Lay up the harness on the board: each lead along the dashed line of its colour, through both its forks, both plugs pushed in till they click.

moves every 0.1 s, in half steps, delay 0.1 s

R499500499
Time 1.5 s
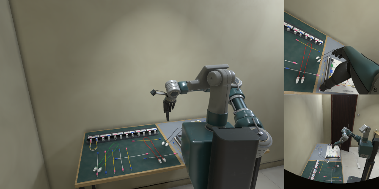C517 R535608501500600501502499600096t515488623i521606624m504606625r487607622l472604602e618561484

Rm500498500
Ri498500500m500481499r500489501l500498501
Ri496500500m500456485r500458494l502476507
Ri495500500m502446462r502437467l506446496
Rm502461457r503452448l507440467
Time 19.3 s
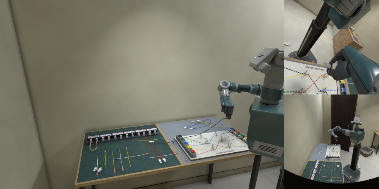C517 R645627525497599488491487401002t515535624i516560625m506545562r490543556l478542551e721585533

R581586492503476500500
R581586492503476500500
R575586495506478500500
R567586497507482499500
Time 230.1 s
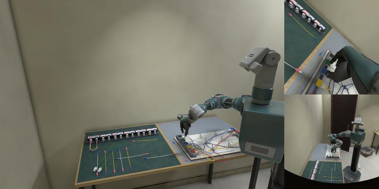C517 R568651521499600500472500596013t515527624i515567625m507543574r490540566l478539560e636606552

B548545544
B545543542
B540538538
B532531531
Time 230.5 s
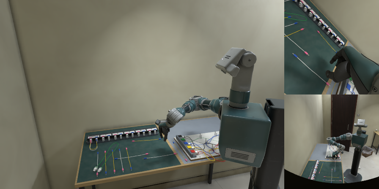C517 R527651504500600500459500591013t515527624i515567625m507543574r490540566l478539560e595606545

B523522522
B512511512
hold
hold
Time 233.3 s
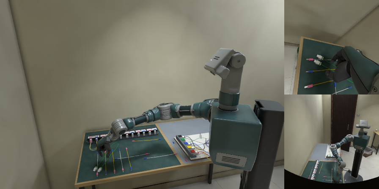C517 R439661475500600500404500529013t515527624i515567625m507543574r490540566l478539560e536607512

R475528490501490501500
R489514494
hold
hold
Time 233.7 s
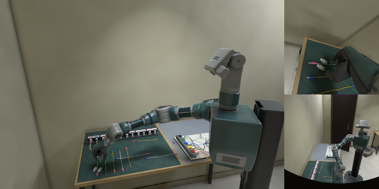C517 R434666474500600501403500523013t515527624i515567625m507543574r490540566l478539560e533609506

hold
R493502498
R482506500
R466514501
R457524503500502500500
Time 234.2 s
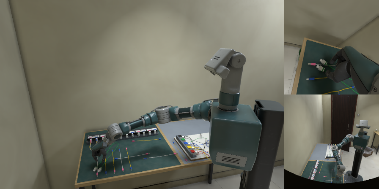C517 R432667474499600501403499523013t515527624i515567625m507543574r490540566l478539560e532610505

R462536502
R477544501499502501500
R492542499
R500534500
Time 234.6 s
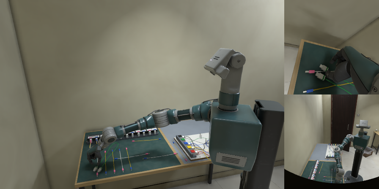C517 R425673474500600501403500524013t515527624i515567625m507543574r490540566l478539560e527612496

R501524499
R500514497
R500504497
R503500497
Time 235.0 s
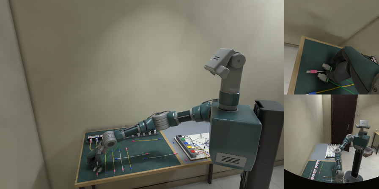C517 R424680475499600500403499524013t515527624i515567625m507543574r490540566l478539560e527615493

hold
Rt500502500i500498500
R501500499t500504500i500496500
Rt500504500
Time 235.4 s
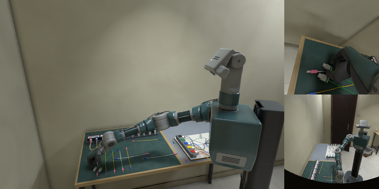C517 R424680475499600500403499524011t515528624i515566625m507543574r490540566l478539560e527615493

Rt500504500i500496500
Rt500505500i500496500
Ri500496500
Rt500505500i500495500
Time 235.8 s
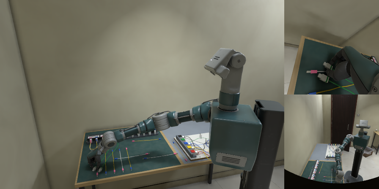C517 R424680475499600500403499524005t515533625i515562626m507543574r490540566l478539560e527615493

Rt501503499i501496499
Rt501510497i502490497m500500498r500500498l501500498
R503502497t502516494i503484494m500500497r500500497
Rt502518493i503483493m500500497r500500497l501500497
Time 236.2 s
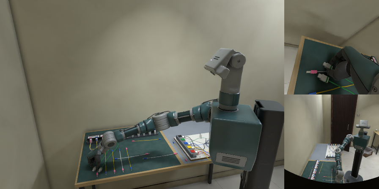C517 R424680475499600500403499524002t515534624i516560626m507543573r490541565l479539559e527615493

Rt502518494i503481493m500500497r500500497
Rm500500497r500500497l501500497
Rm500500497r500500497
Rm500500497r500500497l500501498
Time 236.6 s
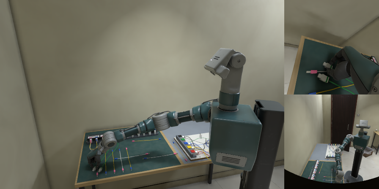C517 R424680475499600500403499524001t515535624i516560625m507544569r490540561l479539556e527615493

Rm500500497r500501497l500500498
hold
Rm500500497r500501498l500501498
R503496497e496492498
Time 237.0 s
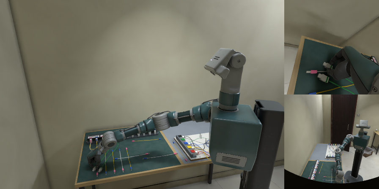C517 R424680475499600500403499524001t515535624i516560626m507544565r490541558l479539553e527615493

R503484497
R503462500501500501500m500501499r500501499l500501499
R500436503502500506500
R498420510501500510500
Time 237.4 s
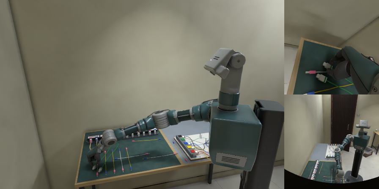C517 R424676475499600500403498524002t515535624i516559626m507544563r490542557l478541551e527613495

R492412521499500511500
R487412530499500511500
R481412536499500514500e505464527
R481416541498500515500e505464527
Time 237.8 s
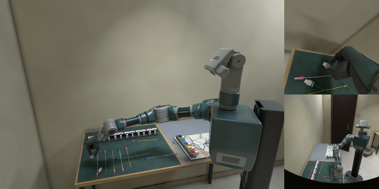C517 R422658480491600500403491524002t515535624i516559626m507545563r490542556l478541551e529607502

R480414544498500515500
R482414543498500515500
R485414543498500515500
R489412542499500514500
